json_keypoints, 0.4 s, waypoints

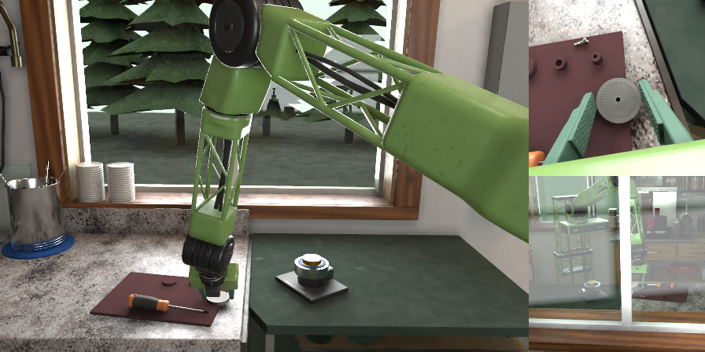R 973 -7 21, 51 -37 -77, -59 -81 0, 58. Base. Camera 69 490 581, 79 -56 -24, -57 -82 1
{"arm": {"points": [911.7, 37.3, 113.3, 996.3, 24.1, 20.7, 950.2, -38.8, 20.4]}, "base": [0.0, 0.0, 0.000]}

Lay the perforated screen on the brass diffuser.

{"arm": {"points": [912.3, 37.5, 112.5, 995.0, 21.1, 20.0, 953.0, -36.2, 19.9]}, "base": [0.1, 0.0, 0.000]}
